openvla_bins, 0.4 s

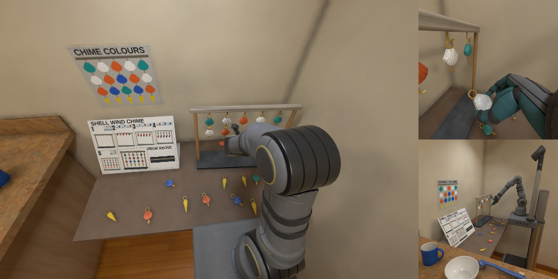R 197 28 731, 6 9 99, 100 2 -6, 22, tips 13 15 104, 12 63 105, 5 36 58. Base. Head -7 49. Camera 819, 0 -66 -75

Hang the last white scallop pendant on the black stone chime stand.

190 97 135 161 116 119 25 128 128 128 128 128 128 128 128 128 128 128 128 128 128
